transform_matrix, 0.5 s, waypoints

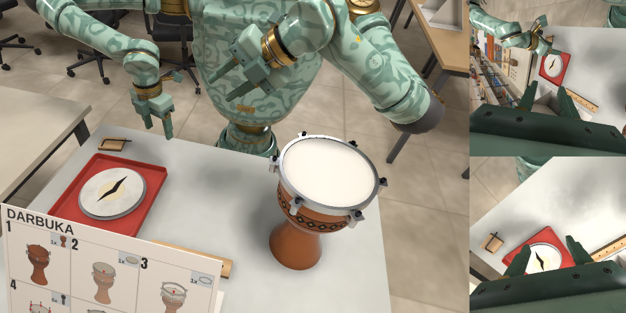R 337 -213 181, 1 6 -100, 37 93 6, 70. L 412 -12 408, -1 -70 -71, -1 71 -70, 40. Base. Camera 895 109 732, -68 -12 -72, -23 97 5
right matrix: -0.928 0.373 0.010 0.337 0.372 0.926 0.062 -0.213 0.014 0.061 -0.998 0.181; gripper: 0.070
left matrix: -1.000 -0.013 -0.014 0.412 0.001 0.712 -0.702 -0.012 0.019 -0.702 -0.712 0.408; gripper: 0.040
base: 0.000 0.000 0.000

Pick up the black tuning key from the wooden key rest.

right matrix: -0.399 0.917 0.005 0.283 0.917 0.399 0.013 -0.333 0.010 0.010 -1.000 0.115
left matrix: -1.000 -0.006 -0.005 0.409 -0.001 0.707 -0.707 -0.023 0.008 -0.707 -0.707 0.410
